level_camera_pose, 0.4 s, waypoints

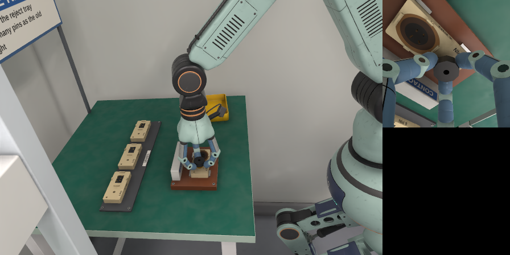R -34 524 584, 0 100 0, 16 0 -99, 23, tips 0 -20 146, 17 11 146, -17 9 146. Base. Camera 1376, -6 58 82, 99 10 0
R492631396500600500516500401023t500500500i500500500m500500500 B500500500

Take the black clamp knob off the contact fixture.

R492630396500600500590500456009t500513494i483488490m519491490
